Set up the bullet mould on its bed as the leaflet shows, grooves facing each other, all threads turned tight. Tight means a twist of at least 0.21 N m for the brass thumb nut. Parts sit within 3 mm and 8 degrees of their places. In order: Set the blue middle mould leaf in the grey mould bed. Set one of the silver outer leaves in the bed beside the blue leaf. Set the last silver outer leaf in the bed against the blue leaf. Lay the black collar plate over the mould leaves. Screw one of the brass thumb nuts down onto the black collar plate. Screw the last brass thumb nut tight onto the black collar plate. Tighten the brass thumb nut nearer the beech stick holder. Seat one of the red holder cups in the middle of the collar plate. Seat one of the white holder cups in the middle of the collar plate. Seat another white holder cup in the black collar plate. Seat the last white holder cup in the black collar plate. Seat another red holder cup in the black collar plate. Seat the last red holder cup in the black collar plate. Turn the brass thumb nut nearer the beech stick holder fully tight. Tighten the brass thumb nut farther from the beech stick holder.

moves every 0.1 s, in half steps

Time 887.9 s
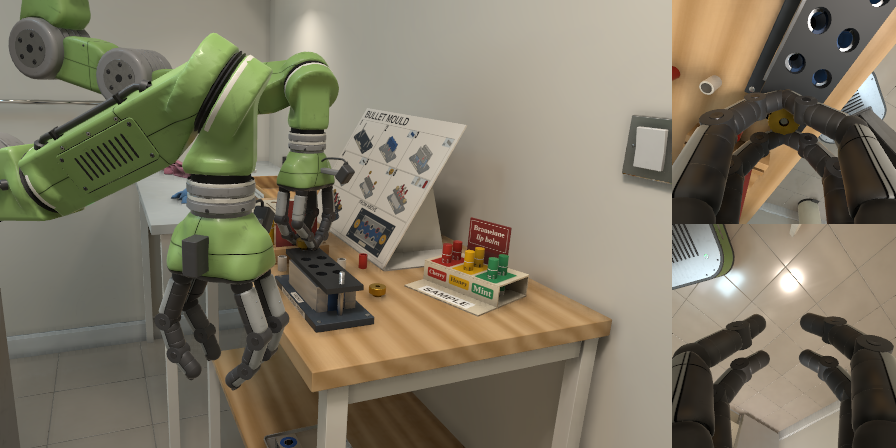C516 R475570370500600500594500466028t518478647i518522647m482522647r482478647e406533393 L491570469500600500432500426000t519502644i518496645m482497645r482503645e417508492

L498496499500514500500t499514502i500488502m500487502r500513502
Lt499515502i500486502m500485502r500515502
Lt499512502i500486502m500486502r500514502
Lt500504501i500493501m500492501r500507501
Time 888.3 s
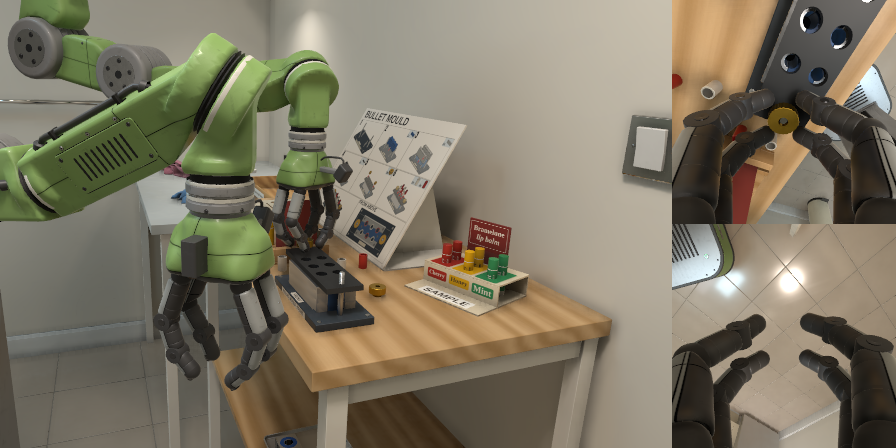C516 R475570370500600500594500466028t518478647i518522647m482522647r482478647e406533393 L491569469500600500430500429017t518517646i518484647m482484646r482516646e417507492

Li500499500m500498500r500501500
Lt500499500m500501500
Lm500502500
L495500503
hold
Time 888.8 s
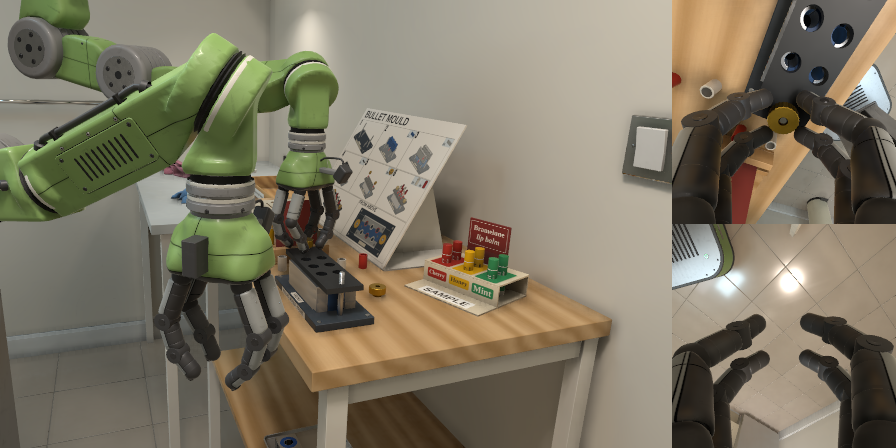C516 R475570370500600500594500466028t518478647i518522647m482522647r482478647e406533393 L490570469500600500430500429019t518518647i518483647m482483647r482518647e416507492

hold
hold
L500500500500454500500
L500500500500406500500
L498498501500388500500
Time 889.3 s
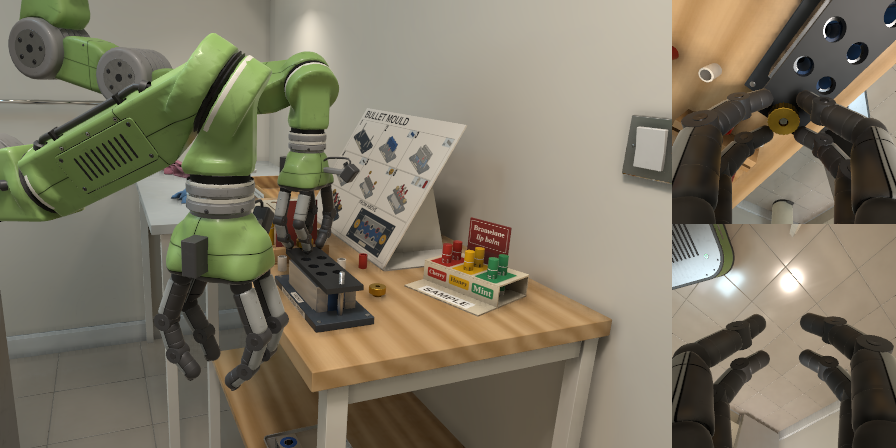C516 R475570370500600500594500466028t518478647i518522647m482522647r482478647e406533393 L491570469500600500458500409019t518518647i518483647m482483647r482518646e417508492

L498498501500386500500
L498498501500388500500
L498498501500388500500
L499500502501388498500
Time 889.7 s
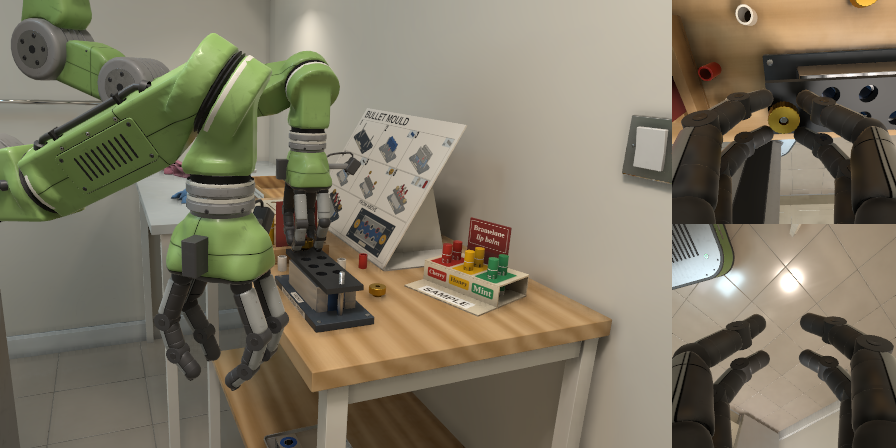C516 R475570370500600500594500466028t518478647i518522647m482522647r482478647e406533393 L491570469500600500540500408019t518518647i518483647m482483647r482518646e417512492

L499500502501386498500
L498500501500386500500
L498498501500388500500
L498498501500388500500
